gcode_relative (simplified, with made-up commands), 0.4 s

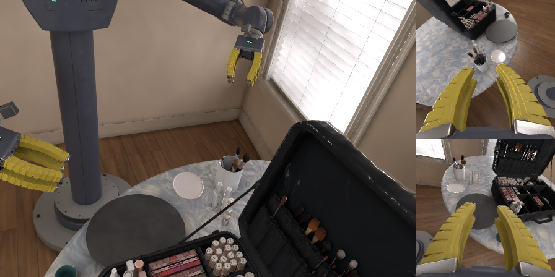R 687 -192 989, 39 81 -43, 92 -39 9, 42. L 529 389 1046, 56 -58 -60, -77 -63 -11, 43. Camera 1238 -258 1505, -63 50 -60, 52 84 16

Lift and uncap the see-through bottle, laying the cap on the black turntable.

T1 G91 G1 X-1.4 Y62.6 Z-36.3 A4.2 B-0.3 C-2.8 S41.7
T2 G91 G1 X62.6 Y-25.1 Z-23.6 A2.5 B3.6 C1.5 S42.3
